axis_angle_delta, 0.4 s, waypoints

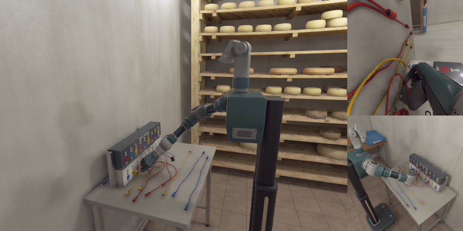R 628 -106 30, 69 -7 -72, 10 99 0, 2, tips 17 34 106, 18 57 108, 6 44 64, -10 42 57, -22 42 52. Base. Camera 121 1009 733, 24 -93 -27, -97 -25 -2

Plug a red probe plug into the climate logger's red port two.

position: 1.2 0.0 0.4; rotation: 0.12 0.15 0.98 1.2; gripper: 0.0; thumb: 0.0 0.3 -0.1; index: 0.1 -0.4 -0.2; middle: 0.0 0.0 0.0; ring: 0.0 0.0 0.0; little: 0.0 0.0 0.0
base: 0.0 0.0 0.0
